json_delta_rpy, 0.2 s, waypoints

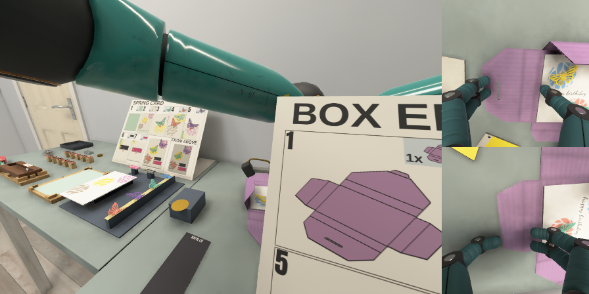R 516 -311 4, 6 17 -98, 29 94 18, 43, tips 0 -30 129, 12 29 131, -12 30 131. L 436 -154 19, 2 0 -100, 95 -30 2, 82, tips 0 50 145, 12 -49 146, -12 -49 147. Base. Camera 199 -9 262, 95 -9 -30, -10 -100 0

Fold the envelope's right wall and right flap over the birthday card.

{"right": {"position": {"x": 0.5, "y": 5.0, "z": -3.0}, "rotation": {"roll": 0.3, "pitch": 0.0, "yaw": 0.3}, "grip": 0.36, "thumb": {"thumb_x": 0.0, "thumb_y": -1.9, "thumb_z": 1.8}, "index": {"index_x": 0.0, "index_y": -0.1, "index_z": 0.1}, "middle": {"middle_x": 0.0, "middle_y": 0.3, "middle_z": 0.1}}, "left": {"position": {"x": 1.0, "y": -0.1, "z": -6.0}, "rotation": {"roll": 0.1, "pitch": 0.1, "yaw": -0.1}, "thumb": {"thumb_x": 0.0, "thumb_y": -0.9, "thumb_z": 0.6}, "index": {"index_x": 0.0, "index_y": 0.1, "index_z": 0.1}, "middle": {"middle_x": 0.0, "middle_y": -0.2, "middle_z": -0.1}}, "base": {"forward": -0.1, "left": 0.0, "turn_left": 0.0}}
